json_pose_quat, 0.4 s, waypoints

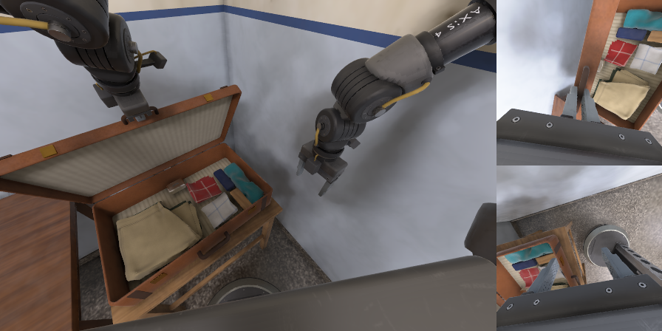R 394 -247 336, 0 1 -100, -90 -43 0, 81. L 548 212 519, 49 27 -83, -72 -40 -56, 10. Base. Head -9 49. Camera 128 -12 752, 65 -10 -75, -15 -99 0
{"right": {"position": [0.394, -0.247, 0.336], "rotation": [0.002, -0.844, 0.536, 0.004], "gripper": 0.081}, "left": {"position": [0.548, 0.212, 0.519], "rotation": [0.250, -0.825, 0.485, -0.150], "gripper": 0.010}, "base": [0.000, 0.000, 0.000], "head": [-0.150, 0.851]}

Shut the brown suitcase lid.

{"right": {"position": [0.394, -0.247, 0.337]}, "left": {"position": [0.504, 0.188, 0.491], "rotation": [0.234, -0.830, 0.488, -0.135], "gripper": 0.007}}
